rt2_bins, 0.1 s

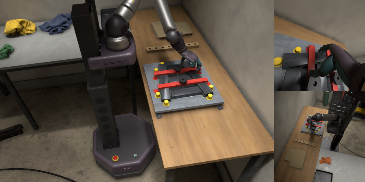R 477 -48 946, 0 0 -100, 90 -43 0, 79, tips 26 -1 124, 24 92 125, 7 93 125, -10 40 66, -22 39 60. Base. Camera 48 -1070 1804, 6 71 -70, 99 -14 -6

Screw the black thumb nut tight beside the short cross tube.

0 125 118 128 128 128 128 58 126 128 128 128 128 128 128 128 128 128 128 128 128 128 128 128 128 128
